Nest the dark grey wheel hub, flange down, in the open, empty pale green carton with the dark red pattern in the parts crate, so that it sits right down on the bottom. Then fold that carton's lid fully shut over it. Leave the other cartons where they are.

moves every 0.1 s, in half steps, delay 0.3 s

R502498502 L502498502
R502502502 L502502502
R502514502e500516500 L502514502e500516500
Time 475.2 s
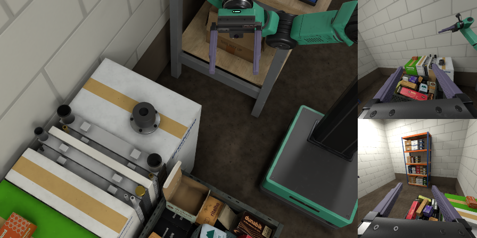C566 R524673356491509401402515510080e571725425 L631686289401510509510512599080e733724322

R502528500e498532500 L502530500e500532498
R502540500e500542500 L502542500e500544500
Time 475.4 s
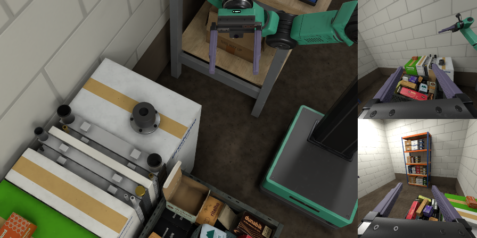C566 R524673356491509401402515510080e571725425 L630687289401511509510512599080e733724322

R502550500e506548498 L502550500e500546506
R504550502e508548499 L502550502e500546506
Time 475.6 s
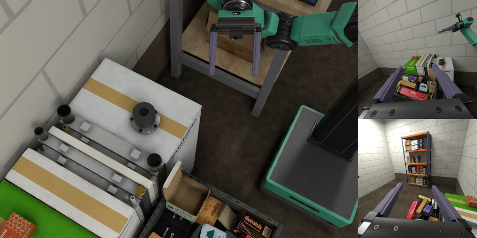C566 R524676356491509401402515510080e571728425 L630690289401511509510512599080e733727322

R504544502e502544500 L504542502e500542502
R502538502e498540500 L504538502e500540498
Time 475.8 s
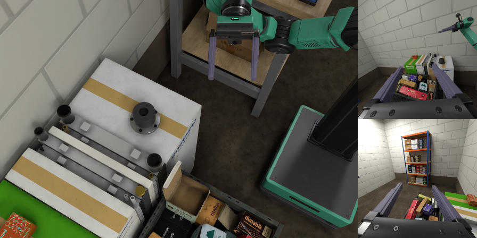C566 R524682356491509401402515510080e572733424 L630696288401510509510511599080e732732323

R502540502e500540500 L502540502e500542500
R502538500e500540500 L500540502e500540500
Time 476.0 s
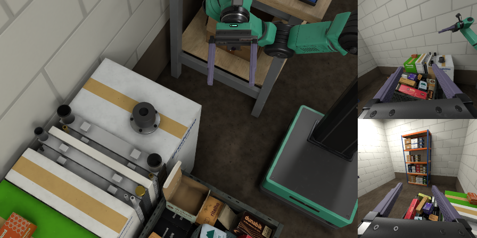C566 R525687356491509401402515510080e572738424 L631701289401510509510511599080e733737323

R502538500e500540500 L502538502e500540500
R502536502e498538500 L502536502e500540498
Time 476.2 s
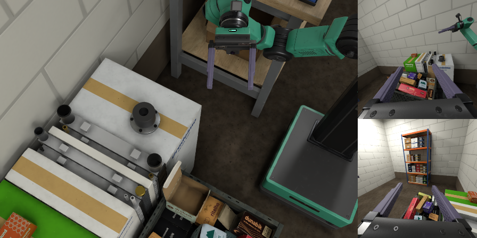C566 R525692356491509401402515510080e572743424 L631706289401510509510511599080e732741323

R502538502e500540500 L502538500e500540498
R502532502e496536502 L502534500e500538496
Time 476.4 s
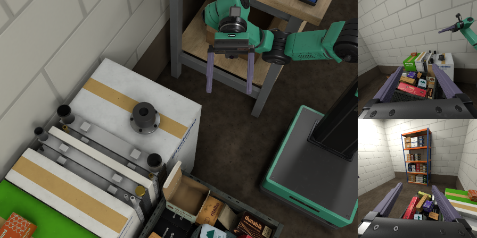C566 R524697356491509401402515510080e572747424 L631710289401510509510511599080e732745323

R502522502e492528501 L502522500e501530492
hold
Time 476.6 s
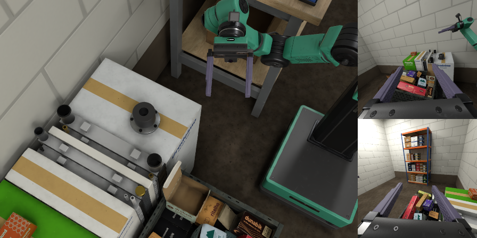C566 R524701356491509401402515510080e572751424 L630715289401510509510512599080e732750323

hold
hold
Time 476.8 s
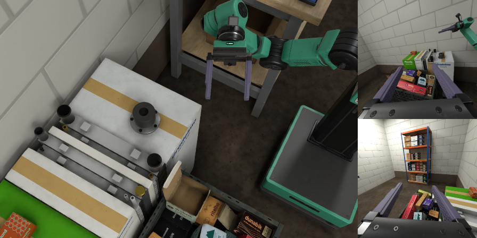C566 R524703356491509401402515510080e571755425 L630716288401511509510512599080e732753322

hold
L502500502
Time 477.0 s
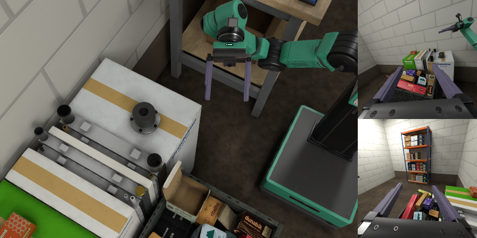C566 R524702356491509401402515510080e571755425 L630716288401511509510512599080e733753322

R500500498
R489512491507502492500
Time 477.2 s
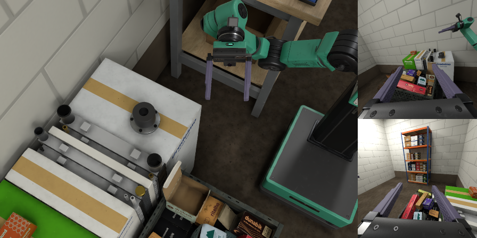C566 R524702356491509401402515510080e571755425 L631716288401511509510512599080e732753322

R462540475519508479500e480484499
R428580459537516462500e466472494
R401622455551530449500e456456493
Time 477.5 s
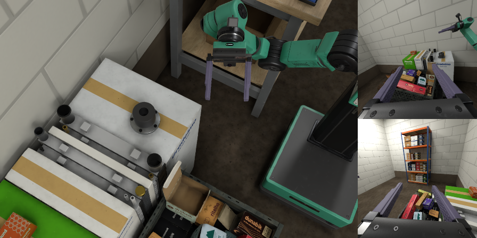C566 R524703355491510401402516510080e571754425 L631716289401511509510512599080e733753322

R381656476568546442500e452442497
R373676518578564445500e450432495
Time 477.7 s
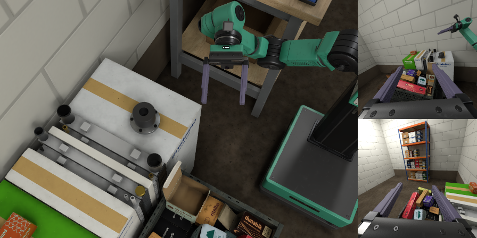C566 R516712351489525404406528518080e567751424 L631716289401510509510511599080e733754322

R371672574583578453500e456426497
R380646624580586467500e464426498
